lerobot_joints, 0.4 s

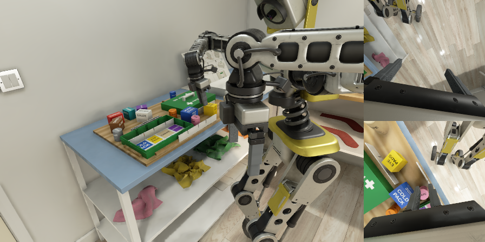R joints 101 61 -105 132 -80 92 -133, 285 -228 140, -20 -8 -98, -38 93 0, 21. L joints 3 108 11 126 113 -90 38, 305 343 247, 0 0 -100, 0 100 0, 110. Torso joints 418. Base. Camera 447 716 519, -5 -90 -44, -99 10 -9
{"right_j1.pos": 101.4, "right_j2.pos": 60.8, "right_j3.pos": -104.5, "right_j4.pos": 131.5, "right_j5.pos": -79.7, "right_j6.pos": 91.5, "right_j7.pos": -132.7, "right_grip.pos": 19, "left_j1.pos": 2.8, "left_j2.pos": 108.4, "left_j3.pos": 10.6, "left_j4.pos": 126.2, "left_j5.pos": 112.6, "left_j6.pos": -89.6, "left_j7.pos": 37.5, "left_grip.pos": 100, "t1.pos": 418.1, "forward.pos": 0.0, "left.pos": 0.0, "turn_left.pos": 0.0}

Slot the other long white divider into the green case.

{"right_j1.pos": 98.9, "right_j2.pos": 58.0, "right_j3.pos": -107.4, "right_j4.pos": 134.9, "right_j5.pos": -85.3, "right_j6.pos": 90.9, "right_j7.pos": -143.8, "right_grip.pos": 19, "left_j1.pos": 3.0, "left_j2.pos": 108.6, "left_j3.pos": 10.9, "left_j4.pos": 126.1, "left_j5.pos": 113.1, "left_j6.pos": -89.9, "left_j7.pos": 37.4, "left_grip.pos": 100, "t1.pos": 415.0, "forward.pos": -0.1, "left.pos": 0.0, "turn_left.pos": 0.0}
